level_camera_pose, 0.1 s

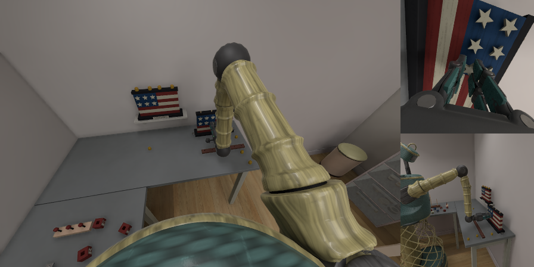R 94 616 729, -17 1 98, 0 -100 1, 16. Base. Head -12 44. Camera 726, 0 69 72, 100 0 0
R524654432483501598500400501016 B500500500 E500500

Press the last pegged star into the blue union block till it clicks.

R524654433483501598500400501000
